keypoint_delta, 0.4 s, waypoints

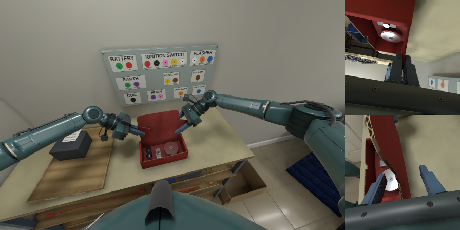R 16 429 402, -74 64 -18, -24 0 97, 65. L -142 429 360, 75 64 14, -18 0 98, 5. Base. Camera 554, 0 66 75, 100 0 0

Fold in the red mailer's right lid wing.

R518500505501500496499500504 L500500500502500495500500504
